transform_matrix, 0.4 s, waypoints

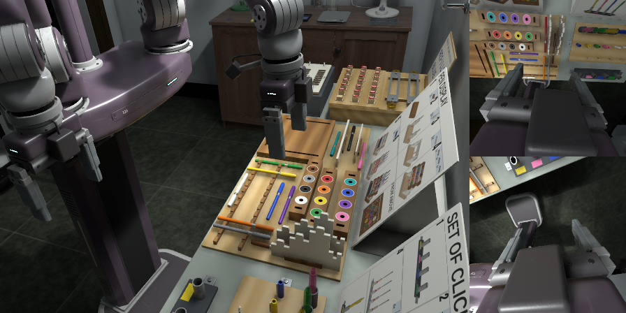R 251 -344 1094, 0 0 -100, 0 -100 0, 94. L 501 -48 1081, 8 -1 -100, -1 -100 1, 94. Base. Camera 731 -616 1459, -43 70 -56, 87 48 -8
right matrix: 1.000 0.000 -0.003 0.251 0.000 -1.000 0.002 -0.344 -0.003 -0.002 -1.000 1.094; gripper: 0.094
left matrix: 0.996 -0.006 0.084 0.501 -0.006 -1.000 -0.006 -0.048 0.084 0.005 -0.996 1.081; gripper: 0.094
base: 0.000 0.000 0.000

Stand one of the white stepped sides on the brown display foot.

right matrix: 1.000 0.000 -0.001 0.251 0.000 -1.000 0.000 -0.343 -0.001 0.000 -1.000 1.094
left matrix: 0.996 -0.007 0.085 0.501 -0.006 -1.000 -0.007 -0.048 0.086 0.006 -0.996 1.082
base: 0.032 -0.063 0.119
